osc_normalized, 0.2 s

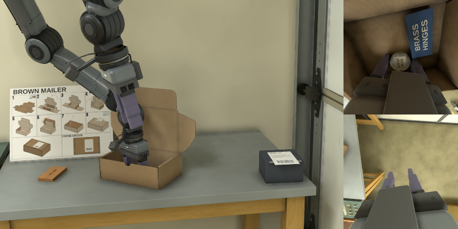R 428 -284 1178, 23 8 -97, 31 -95 0, 40. L 417 260 837, 4 3 -100, 61 -79 0, 61. Base. Camera 462 -1368 1471, 5 97 -26, 100 -6 -3

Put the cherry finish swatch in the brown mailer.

[0.000, 0.000, 0.000, 0.000, 0.000, 0.000, 0.15, -0.009, -0.015, 0.282, 0.000, 0.000, 0.000, -0.30, 0.000, 0.000, 0.000]
